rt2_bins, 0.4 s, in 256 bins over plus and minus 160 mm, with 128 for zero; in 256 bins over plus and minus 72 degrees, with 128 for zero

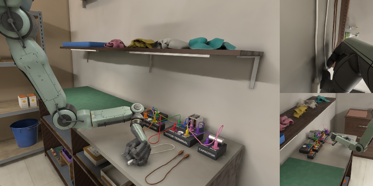R 365 -332 6, -80 -10 -59, 12 -99 1, 0, tips 22 42 128, 25 69 130, 8 52 84, -14 48 75. Base. Camera -25 -810 468, 65 72 -25, 75 -66 3

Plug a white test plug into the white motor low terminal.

0 131 128 134 126 124 128 255 129 131 127 129 126 127 128 128 124 128 129 125 128 128 128
